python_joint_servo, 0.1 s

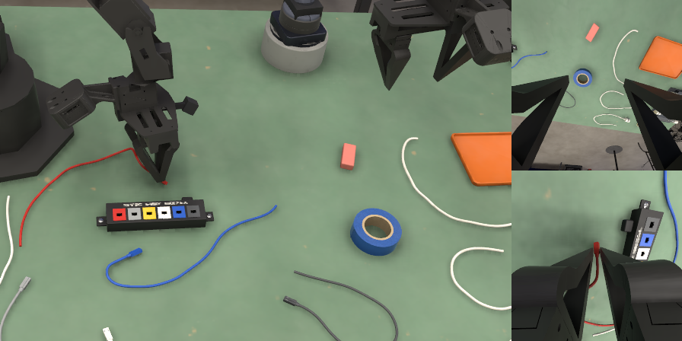R joints 61 -14 151 -22 33 169, 209 -288 820, 28 8 -96, 96 -4 27, 8. L joints 65 40 35 -3 105 64, 288 -5 995, 4 2 -100, 1 100 2, 66. Camera 808 -504 1528, -59 35 -73, 37 92 15
right.servo_j([1.062, -0.246, 2.632, -0.378, 0.581, 2.957])
right.gripper.move(0.008)
left.servo_j([1.141, 0.691, 0.618, -0.045, 1.834, 1.123])
left.gripper.move(0.066)

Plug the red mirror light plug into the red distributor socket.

right.servo_j([1.062, -0.246, 2.634, -0.381, 0.577, 2.960])
right.gripper.move(0.000)
